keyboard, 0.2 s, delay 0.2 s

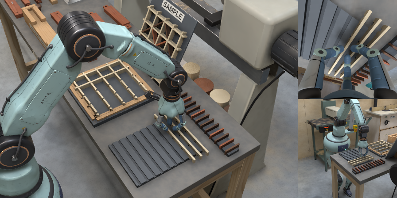R 70 1040 896, 0 100 0, 84 0 54, 20, tips 0 -18 146, 16 9 147, -15 9 146. Base. Camera 1092, 0 71 70, 100 1 0

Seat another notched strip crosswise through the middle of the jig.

> f3
